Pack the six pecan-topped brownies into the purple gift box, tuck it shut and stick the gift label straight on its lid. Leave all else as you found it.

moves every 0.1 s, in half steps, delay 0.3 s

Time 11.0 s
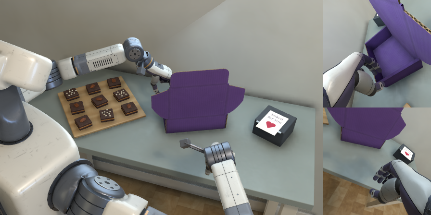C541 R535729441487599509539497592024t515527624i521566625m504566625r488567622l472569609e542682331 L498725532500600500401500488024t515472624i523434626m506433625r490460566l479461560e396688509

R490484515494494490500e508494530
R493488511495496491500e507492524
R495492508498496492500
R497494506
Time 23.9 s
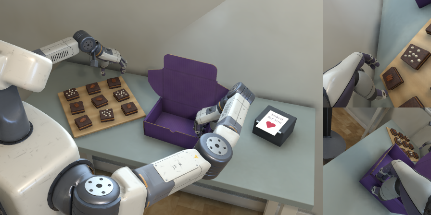C541 R536739484500600500402500520005t516536624i520557625m504554625r487551622l473553609e529682410 L443733578492597524405500470067t515494625i524413625m507412625r490460566l478461560e360686510

Rt496507498i500495498m500499499 L500556500r500500498l501500498
Rt497506498i500496498 L501568497t500499500i500501500r500500501l501500500
R500500500t498505499i500497499m501500500 L500552500502500499500i500499500r500500501
Rt498504499 L500532500l500500501
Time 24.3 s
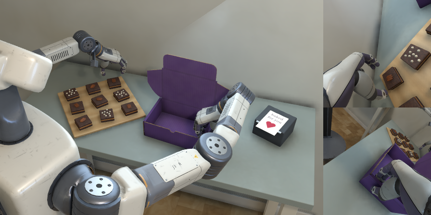C541 R536739484500600500402500519005t515536624i520557625m504554625r487551622l473553609e529682410 L443733578492597525405500470066t515494625i524413625m507412625r490460566l478461560e360687510

Ri500498499 L500520500
Rt498503499m499500500
Ri500498499
Rt499503499
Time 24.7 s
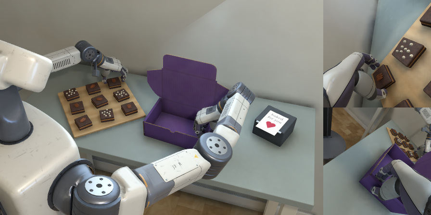C541 R536739484500600500402500519006t515535624i521558625m505555625r487551622l473553609e529682410 L443744578492597525405500470063t515492625i524414625m507414625r490460566l479461559e361691508

Rt499501500i500499500r500499500 Lt500496500i500506500m500505500
Rt500501500i500500501m501500500r500500501
Rt500498500i500502500m501502500r500502500l500502500 Lt500496500i500505500m500505500
Rt500496500i500504500m501505500r500505500l500505500 Lt500496500i500505500m500505500
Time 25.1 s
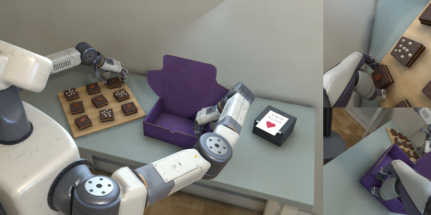C541 R536739484500600500402500519007t515535624i521558625m504555625r487551622l473553609e529682410 L443745578493597525405500470063t515492625i524414625m507414625r490460566l479461560e361692508

Rt500493500i500508500m500509500r500511500l500509500 Lt500496500i500505500m500505500
Rt500495500i500505500r501509499l500508500 Lt500501500i499500500m500505500
Rt500498500r500509499l500508500 Lt500498500i499500500m500501500
Rl500506500 Lt500497500m500499500r500500498l500499499
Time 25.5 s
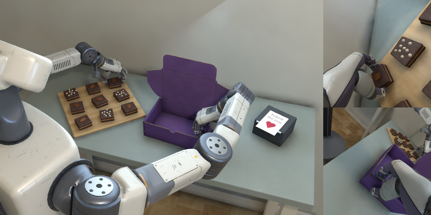C541 R536739484500600500402500519014t515531625i521561625m505559625r487554622l473557609e529682410 L443745578492597525405500470052t515488625i524421625m507421625r490460566l479461560e361692508

Rm500501500 Lt500496500i500502500m500499500l500499498
Lm500501500r500500497
R500480500 L502480487r500499498l500500498
R500442500e516470491 L508444467m500502500
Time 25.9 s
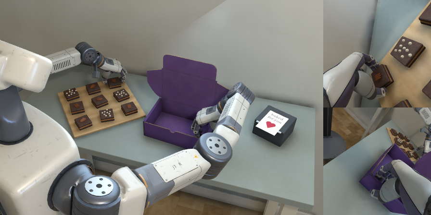C541 R536739484500600500402500519022t515528625i521565625m504565625r487565621l473567609e529682410 L443745578492597525405500470051t515488625i523421625m507421625r490460565l479461559e361692508

R505416492500504500500 L518416440500504500500t500497500
R514416476503512501500 L527414417500510500500
R524442465505522504500t500506500i500495500m500495500r500496500l500495500 L534430404500518500500e476474503
R534466466508530505500 L541444399498522501500
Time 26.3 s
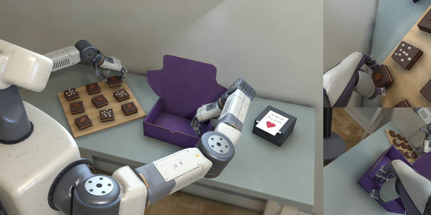C541 R536733484500600500402500519022t515528625i521565625m504565625r487566621l473568609e530681410 L444739574492597525405500470050t515487625i523422625m507422626r490459563l478460557e359690508

R536484474509536507500t500506500i500495500m500495500r500496500l500495500 L549452399498522501500
R540492481509538507500t500506500i500495500m500495500r500496500l500495500 L554458399498522501500
R542492489509540507500t500505500i500495500m500495500r500496500l500495500 L561462399500522500500
R545492497509540507500t500505500i500495500m500495500r500496500l500495500 L565468401500522500500
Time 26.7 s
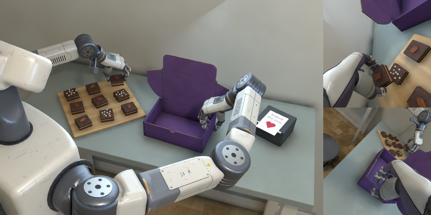C541 R541722478499600503406498534013t515533625i521561625m504561625r487562621l473563609e538677399 L451726556495596526402500481050t515487625i523422625m507422626r490459563l478460557e354685509

R544492504509540507500t500506500i500494500m500495500r500496500l500495500e514500464 L573476403498522501500
R546492510508538505500i500495500m500495500r500496500l500495500 L578480408498522501500
R543492514508538505500t500505498i500498499m500499499r500494500 L584484414500524500500
R541490518510540506500t500505498i500497498m500499499 L588488418499524498500e580502506
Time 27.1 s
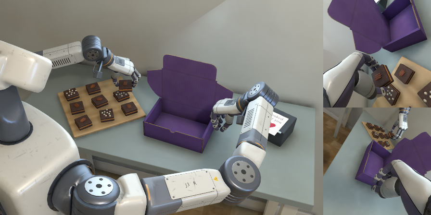C541 R549720477496599510418491557001t515539625i521555626m504555626r487557621l472557609e542679388 L463719537499596527400500495049t515487625i523422625m507422626r490459563l478460557e359685510

R537492520510540506500i500497499 L595492425499522498500t501497499i500502500m500502499
R537490523510540506500 L602496433500522500500
R535492524508538505500 L607502441500522500500
R536490525508540505500 L611508453500522500500
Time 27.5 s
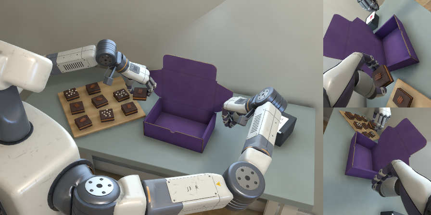C541 R557719480495599516436485575000t515543624i521553625m504552625r487551621l472553609e544679383 L479716520503596526401500511049t515487625i523422625m507422626r490459563l478460557e372687511

R532488527508540505500 L615512462499522498500
R532488530510540506500 L618516475500522500500
R531488528510538506500 L617520486500522500500
R530490531510538506500 L620524499500524500500t499497500i500502500
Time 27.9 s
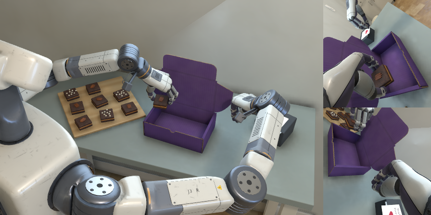C541 R563717485497598522458479588000t515542624i521553626m504552625r487551621l472553609e544680381 L500717510506597525403500525048t516486624i523423625m507423625r490459563l478460557e392687510

R530490531509538504500e503490501 L594522505501518497500
R527488533508540505500 L554512505501510497500
R525486531508540505500
R522486533508540505500
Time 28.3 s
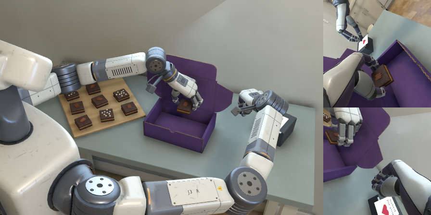C541 R569715491499596528483472594000t515542624i521553626m504552625r487551621l472553609e544680380 L522721507509597524408499539048t515486624i523423625m507423625r490459563l478460557e414686503

R519488528508532502500 L497500502
R512494516505518501500
hold
hold
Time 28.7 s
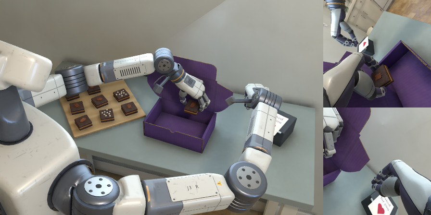C541 R574712497504594532509467594000t515542624i521553626m504552625r487551621l472553609e545678382 L526722508511597524409500541048t515486624i524423625m507423625r490459563l478460557e420685499

hold
hold
hold
hold
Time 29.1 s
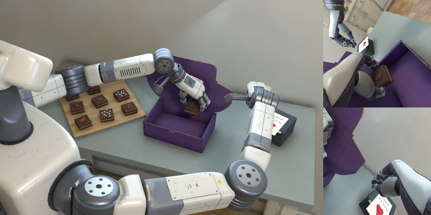C541 R576712499505594534513466593000t515542624i521553626m504552625r487551621l472553609e544677382 L527722508511597524409500541047t515486624i524424625m507423625r490459563l478460557e420686500

L501498502
hold
hold
hold
L499542498
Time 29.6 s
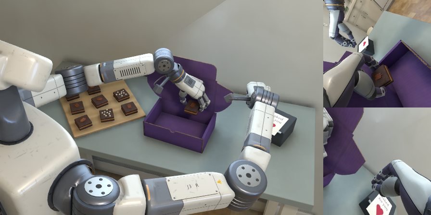C541 R576712498505594534513466593000t515542624i521553626m504552625r487551621l472553609e544677382 L526722508511597524409500541047t515486624i524424625m507423625r490459563l478460557e420686500

L499584498500498500500e494536490
L497610499e496544486
L501596502
L500578500
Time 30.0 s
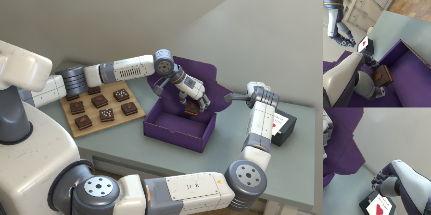C541 R575712498505594534513466593000t515542624i521553626m504552625r487551621l472553609e544677382 L526726508511597524409500541047t515486624i524424625m507423625r490459563l478460557e420686499

L501554497
L499532498
L500520500t501498500m500501500
Lt500499500i500501500
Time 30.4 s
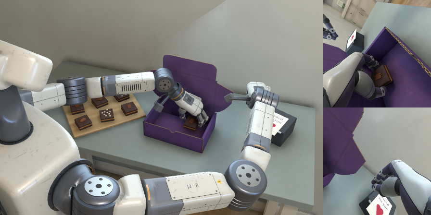C541 R576712499505594534513466593000t515542624i521553626m504552625r487551621l472553609e544677382 L526744508510597524409500540047t515486624i524424625m507423625r490459563l478460557e420694496

Lt500501500i500499500m500499500
Lt500503500i500496500m500496500
Lt500505500i500494500m500494500
Lt500506500i500493500m500494500r500500502l500500501
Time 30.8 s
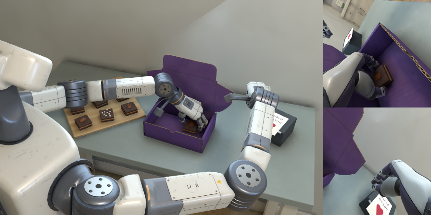C541 R575712499505594534513466593000t515542624i521553626m504552625r487551621l472553609e544677382 L526747508511597524409500540048t515486624i524424626m507423625r490459563l478460557e420696495

Lt500503500m500496500l500500502
Lr500500502
hold
Lr500501501l501500501
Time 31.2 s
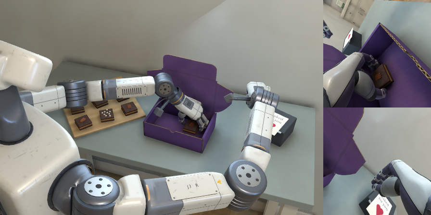C541 R576712498505594534513466593000t515542624i521553626m504552625r487551621l472553609e544677382 L526747508511597524409500540060t515492624i524417626m507417625r490459564l478460557e420696495

L500496500
L498478501
L490458503
L462460518
L429476530
L408498540498494501500
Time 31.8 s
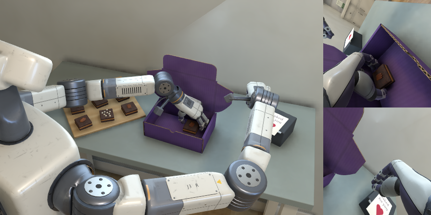C541 R576712499505594534513466593000t515542624i521553626m504552625r487551621l472553609e544677382 L526745508511597524409500541061t515492624i524415625m507416625r490460566l479460559e420696495

L410512537498492501500
L438528525498492501500e440512517
L477538509e476510503
L517528493
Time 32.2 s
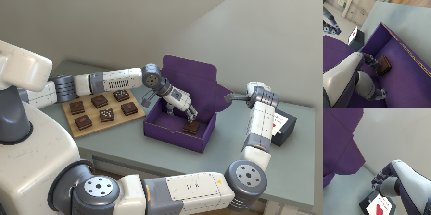C541 R575712499505594534513466593000t515542624i521553626m504552625r487551621l472553609e544677382 L513741514510597524408500539061t515492624i524415625m507416625r490460566l479460559e409696501

L538516482
L548502479
L543500482m500499500
L528498488
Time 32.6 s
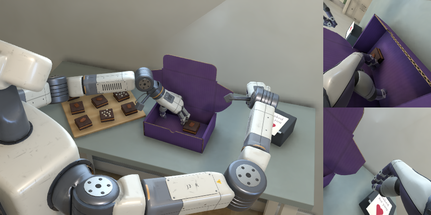C541 R575712498505594534513466593000t515542624i521553626m504552625r487551621l472553609e544677382 L510746515509597524407500536061t515492624i524415625m507416625r490460566l479460559e402698503

hold
L502500499
hold
hold
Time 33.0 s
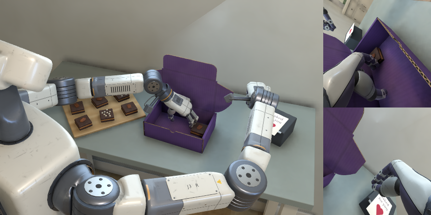C541 R576712498505594534513466593000t515542624i521553626m504552625r487551621l472553609e544677382 L517746512509597524407500536061t515492624i524415625m507415625r490460566l479460559e410698500

L495478503502500499500
L487452505
L472422507502502499500
L455412506500506500500
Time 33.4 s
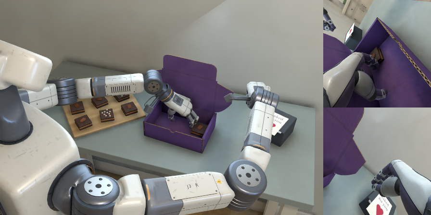C541 R575712498505594534513466593000t515542624i521553626m504552625r487551621l472553609e544677382 L517746512509597524407500536061t515492624i524415625m507415625r490460566l479460559e410698500

L431420508500520500500
L408440513498534501500t500502500i500497500m500497500
L389462521499542503500
L386478528498544501500t500502500
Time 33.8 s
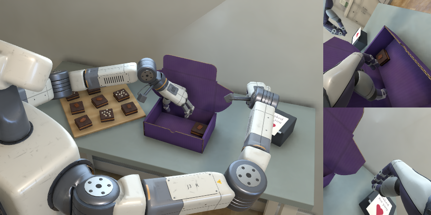C541 R576712498505594534513466593000t515542624i521553626m504552625r487551621l472553609e544677382 L511732513511596525408500539062t515492624i524415625m507415625r490460566l479460559e405694504

L385490538498546501500e414490516
L386500544498546501500
L392506552500546500500
L396518556500544500500
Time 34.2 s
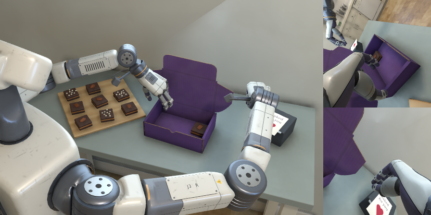C541 R575712499505594534513466593000t515542624i521553626m504552625r487551621l472553609e544677382 L491725517516596521421500561066t515494624i524413626m507412625r490460566l479460559e389691509

L409536563499544503500
L428550559499542503500
L458542539498530501500
hold
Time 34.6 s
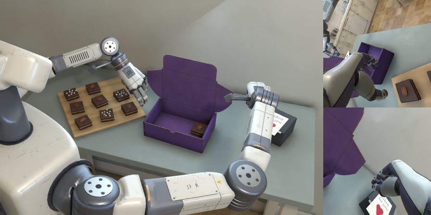C541 R575712498505594534513466593000t515542624i521553626m504552625r487551621l472553609e544677382 L470726526522596516442500582066t515494624i524413626m507412625r490460566l479460559e376690511

L498504501
hold
hold
L502530499501498502500t500499500i500501500m500501500
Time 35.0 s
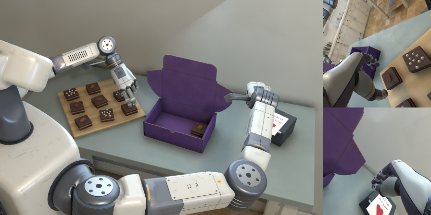C541 R576712499505594534513466593000t515542624i521553626m504552625r487551621l472553609e544677382 L463733533524596511457501590066t515494624i524413626m507412625r490460566l479460559e375691510

L505558497
L505568497501498502500
L504550500e504512495
L500532500
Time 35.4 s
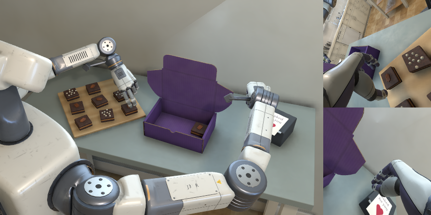C541 R575712498505594534513466593000t515542624i521553626m504552625r487551621l472553609e544677382 L463735533523597512456500590066t515494624i524413625m507413625r490460566l479460559e376691510

L498516501t500494500i500505500m500505500
hold
L500502500t500495500i500505500m500505500
Lt500496500i500505500m500505500
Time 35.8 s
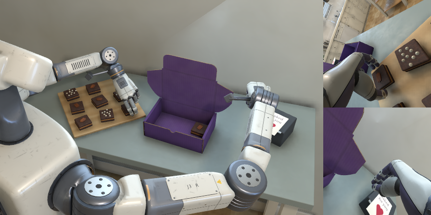C541 R576712499505594534513466593000t515542624i521553626m504552625r487551621l472553609e544677382 L464745532523597512456499590064t515493624i524414626m507413625r490460566l479460559e377695509

Lt500496500i500505500m500505500
Lt500501500i500505500m500505500
Lt500497500i500501500m499500500
Li500499500m500499500r500499498l500500499
L502492499t500495500i500500499m499500500l500500498
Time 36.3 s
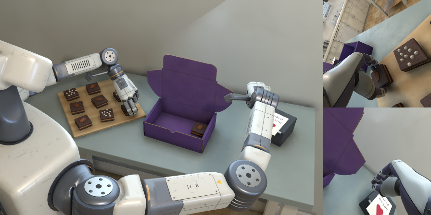C541 R576712498505594534513466593000t515542624i521553626m504552625r487551621l472553609e544677382 L464745532523597512456499590051t515487624i524421626m507421625r490460566l479460559e377695509

L510456494500492500500i500501500m500501500r500500498
L522418487500482500500i500502500m500502500
L546400475500468500500r500500499l500500499
L566412463500460500500
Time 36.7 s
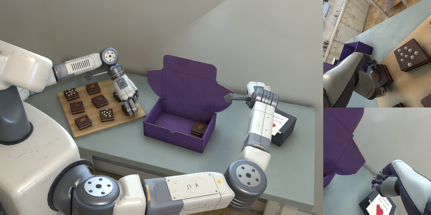C541 R575712499505594534513466593000t515542624i521553626m504552625r487551621l472553609e544677382 L464744532523597512456499590051t515486624i524421625m506420625r490459564l479460558e377695509

L588432457500454500500
L602450456500452500500
L610470458500452500500e566486501
L617480461501454497500e577486496
